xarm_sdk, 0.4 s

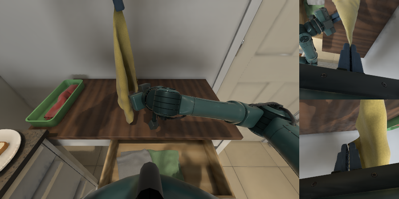R 478 48 978, 75 43 -51, -50 87 0, 4. L 489 76 1261, 10 -21 -97, 99 6 9, 2. Base. Head 0 42. Camera 113 0 1280, 74 0 -67, 0 -100 0
right.set_servo_cartesian([477.9, 48.5, 977.9, -179.5, 59.6, -149.5])
right.set_gripper_position(34)
left.set_servo_cartesian([488.7, 76.4, 1260.7, 174.8, 12.3, 92.2])
left.set_gripper_position(13)
base.move(0.0, 0.0, 0.0)
head.move(0.0, 41.9)

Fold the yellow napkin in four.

right.set_servo_cartesian([477.6, 48.4, 978.1, -179.5, 59.6, -149.6])
right.set_gripper_position(0)
left.set_gripper_position(22)
base.move(-0.1, 0.0, 0.0)
